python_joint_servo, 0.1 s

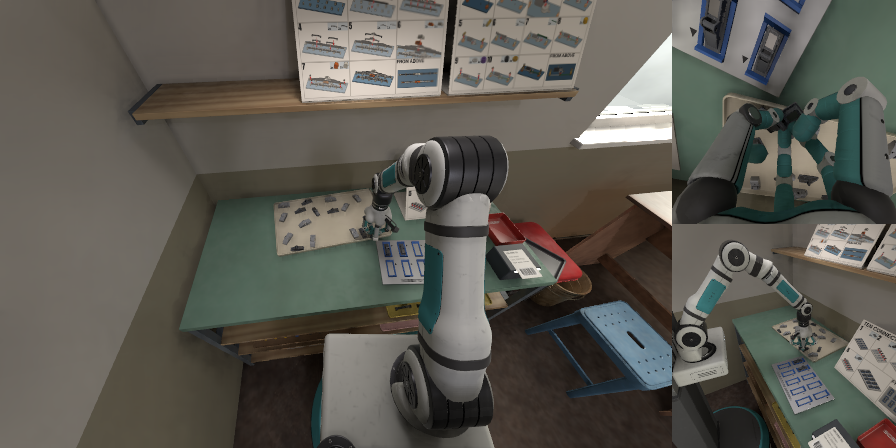R joints -4 34 104 1 42 -63, 593 37 68, 1 1 -100, 41 91 1, 12, tips 0 -15 147, 25 -8 108, 8 11 146, -7 11 145, -25 -9 108. Torso joints 652. Base. Camera 20 188 794, 64 1 -77, 1 -100 0
arm.servo_j([-0.064, 0.587, 1.810, 0.012, 0.738, -1.092])
arm.gripper.move(0.012)
arm.move_thumb(0.000, -0.015, 0.147)
arm.move_index(0.025, -0.008, 0.108)
arm.move_middle(0.008, 0.011, 0.146)
arm.move_ring(-0.007, 0.011, 0.145)
arm.move_little(-0.025, -0.009, 0.108)
torso.move(0.652)
base.move(0.000, 0.000, 0.000)

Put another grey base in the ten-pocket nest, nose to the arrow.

arm.servo_j([0.043, 0.553, 1.869, 0.013, 0.716, -1.392])
arm.gripper.move(0.000)
arm.move_thumb(0.000, -0.008, 0.143)
arm.move_middle(0.005, 0.005, 0.143)
arm.move_ring(-0.005, 0.006, 0.142)
arm.move_little(-0.026, -0.008, 0.109)
